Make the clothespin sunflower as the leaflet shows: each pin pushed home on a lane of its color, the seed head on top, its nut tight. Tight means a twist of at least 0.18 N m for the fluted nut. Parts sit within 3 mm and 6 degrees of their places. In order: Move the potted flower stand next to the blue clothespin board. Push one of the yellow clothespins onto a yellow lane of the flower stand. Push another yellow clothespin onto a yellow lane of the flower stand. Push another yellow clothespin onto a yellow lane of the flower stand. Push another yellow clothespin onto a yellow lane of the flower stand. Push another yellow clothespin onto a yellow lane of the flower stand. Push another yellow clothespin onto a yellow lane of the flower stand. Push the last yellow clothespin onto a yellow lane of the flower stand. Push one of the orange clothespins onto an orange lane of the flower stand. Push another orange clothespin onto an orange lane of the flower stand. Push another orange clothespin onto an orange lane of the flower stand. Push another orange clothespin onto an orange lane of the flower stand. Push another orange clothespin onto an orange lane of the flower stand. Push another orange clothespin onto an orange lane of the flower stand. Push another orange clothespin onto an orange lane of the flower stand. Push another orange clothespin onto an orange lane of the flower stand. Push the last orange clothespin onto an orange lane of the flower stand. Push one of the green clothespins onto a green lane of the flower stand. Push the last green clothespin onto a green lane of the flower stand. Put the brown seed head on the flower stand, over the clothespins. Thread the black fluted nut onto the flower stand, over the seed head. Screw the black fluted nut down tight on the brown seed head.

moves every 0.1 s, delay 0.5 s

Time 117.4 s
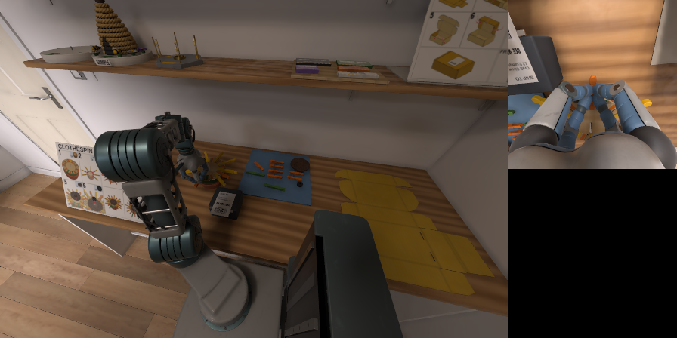C544 R435640381501600501455500589004t500490658i512500658m500513659r486500658e444550313 E422544

Rt500504497i495500497m500493496r506500497
Rt500497498i501500498m500500497r500500498
R502494501t500490499i509500499m500508498r493500499
R505487502t500487500i511500500m500510499r490500500
R515486503500502500500
R531491506500504500500
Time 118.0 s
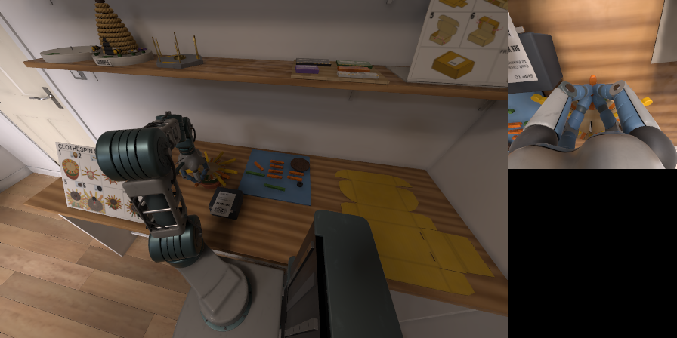C544 R435640382501600502455499589004t500490658i512500658m500513659r486500658e444550314 E422544

R546497508499510500500r498500500
R556500511499519501500
R560503512500526501500
R562505512500529500500
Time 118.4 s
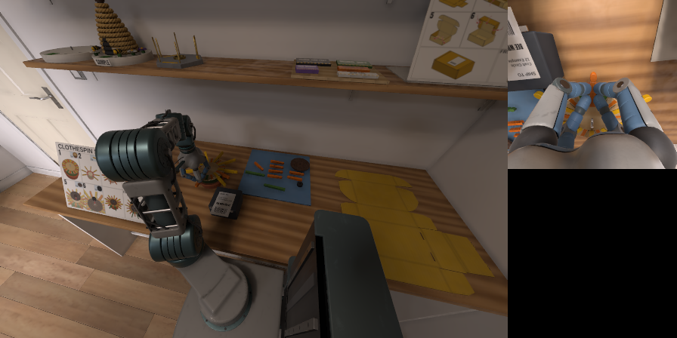C544 R436637382501600502455499589017t500482657i518500657m500518657r482500657e445550313 E422544

R561506512500529500500
R561507512500529500500
R562507512500529500500
R561508512500529500500
